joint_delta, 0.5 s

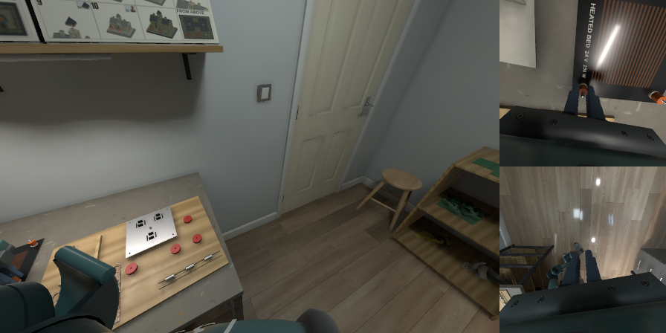R joints 106 102 -90 120 -86 106 -132, 285 -468 283, 0 -1 -100, -50 -86 1, 12. L joints 121 111 -144 45 99 -65 -109, 76 775 22, -1 1 -100, 72 69 0, 14. Torso joints 447. Base. Camera 112 29 592, 77 27 -58, 33 -94 0

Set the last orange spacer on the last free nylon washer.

L505499496495504497494514 B500500500
